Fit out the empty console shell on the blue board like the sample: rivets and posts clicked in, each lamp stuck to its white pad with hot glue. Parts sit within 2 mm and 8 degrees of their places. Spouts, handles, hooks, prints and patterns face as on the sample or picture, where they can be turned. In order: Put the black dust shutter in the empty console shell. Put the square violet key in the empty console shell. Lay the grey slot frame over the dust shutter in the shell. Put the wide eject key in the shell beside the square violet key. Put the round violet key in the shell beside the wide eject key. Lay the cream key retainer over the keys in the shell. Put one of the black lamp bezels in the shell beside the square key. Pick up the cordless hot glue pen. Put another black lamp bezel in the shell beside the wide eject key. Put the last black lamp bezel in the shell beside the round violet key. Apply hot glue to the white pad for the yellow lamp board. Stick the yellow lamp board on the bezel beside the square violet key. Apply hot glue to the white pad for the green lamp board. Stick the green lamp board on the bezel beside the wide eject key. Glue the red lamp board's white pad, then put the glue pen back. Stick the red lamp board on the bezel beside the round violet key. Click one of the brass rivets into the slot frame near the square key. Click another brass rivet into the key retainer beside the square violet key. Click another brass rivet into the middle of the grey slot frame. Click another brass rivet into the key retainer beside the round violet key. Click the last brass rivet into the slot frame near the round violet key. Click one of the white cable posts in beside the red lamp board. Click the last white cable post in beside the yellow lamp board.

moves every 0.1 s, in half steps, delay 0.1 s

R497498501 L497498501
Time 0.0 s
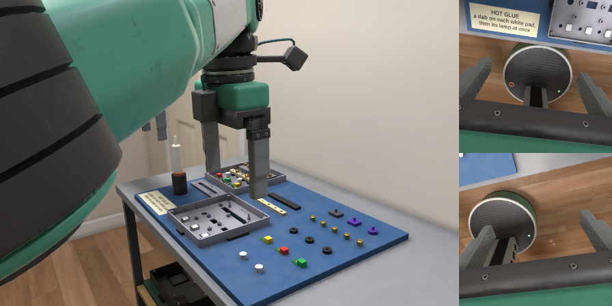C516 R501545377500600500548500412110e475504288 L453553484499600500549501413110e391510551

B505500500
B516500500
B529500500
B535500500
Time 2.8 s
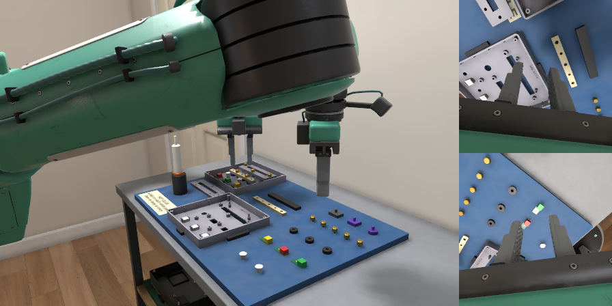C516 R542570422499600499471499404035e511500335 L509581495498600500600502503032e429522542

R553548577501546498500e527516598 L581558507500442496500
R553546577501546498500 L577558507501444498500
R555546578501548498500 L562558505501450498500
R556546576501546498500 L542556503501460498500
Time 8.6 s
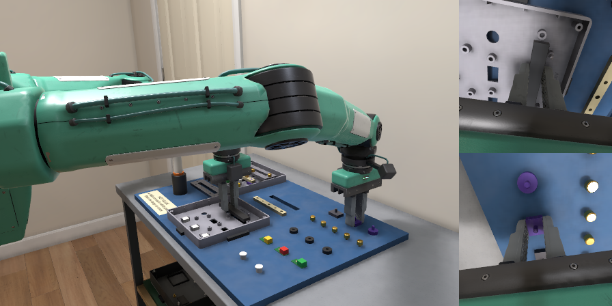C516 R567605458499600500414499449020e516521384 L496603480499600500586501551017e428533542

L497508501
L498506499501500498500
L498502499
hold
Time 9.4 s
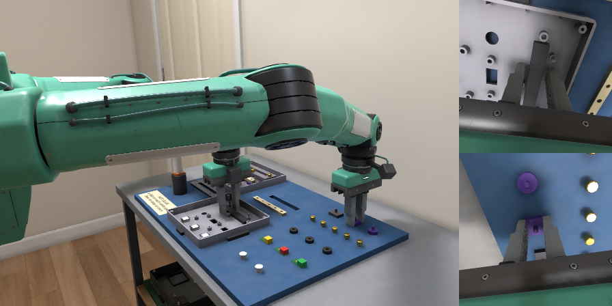C516 R567605458499600500414499449020e516521384 L495604480500600500585500552022e428534542

hold
R497486498 L498488499502500501527
R496468500 L497472501
R481450501 L491458516
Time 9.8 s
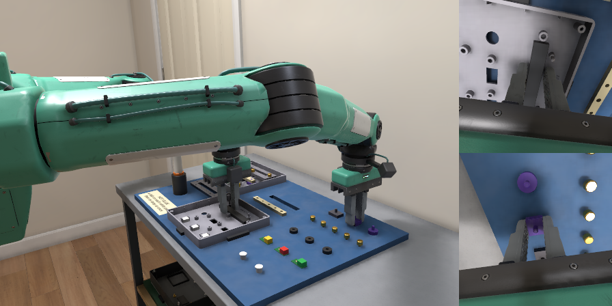C516 R567602458499600500414499449020e516520384 L495602480499600501585500552043e428532542

R454444499 L482454540
R427454499 L474462566
R404476498 L466480584e441484551
R390492499 L461494595
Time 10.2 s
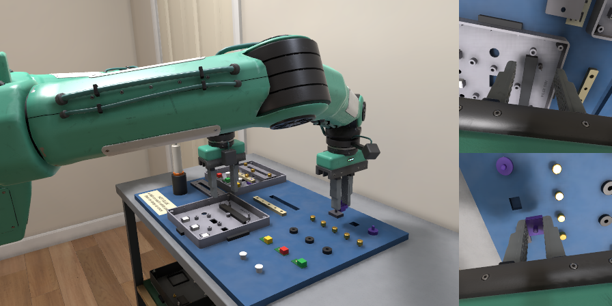C516 R553594458500600500414500449020e516511376 L491595493499600501585500552049e419528551

R387498500 L462498598
R387500500 L464502590
R388500498500498500500 L470506577
R388498498e497478498 L477512556
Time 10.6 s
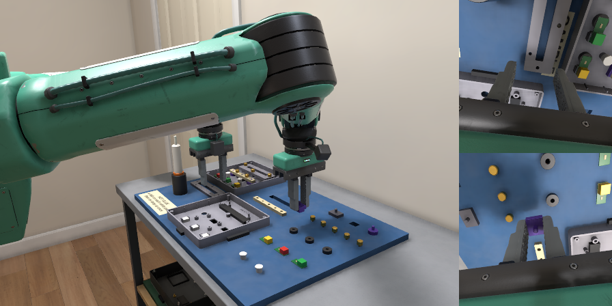C516 R529593458500600500414500449020e516506370 L483595512499600500585501552049e405528560

R388500498e495478509 L487516531
R388500498 L495516513
R388500498
R398508497
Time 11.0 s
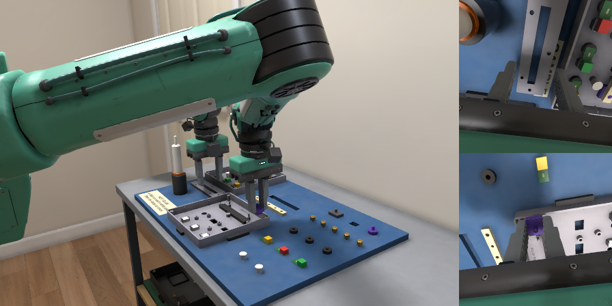C516 R506594458500600500414500449020e515501372 L482598516499600500586501552049e402530561

R416524498
R441534498 L498498499
R470532499
R489522498
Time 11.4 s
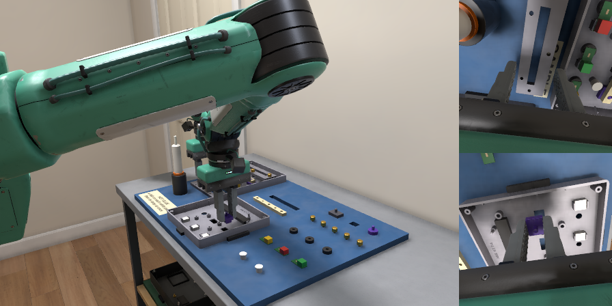C516 R493600458500600500414500449020e515503376 L482598517499600500585501552049e402530561

R498510499
hold
hold
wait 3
R499498497 L499498497
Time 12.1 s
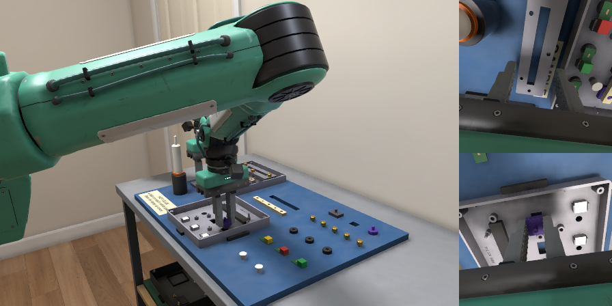C516 R493601458500600500414500449020e515504377 L482598516499600500585501552049e402530561

hold
L499498497
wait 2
R499500497 L499500497
R498502496 L499504497
L499508497
R497502498 L498510499
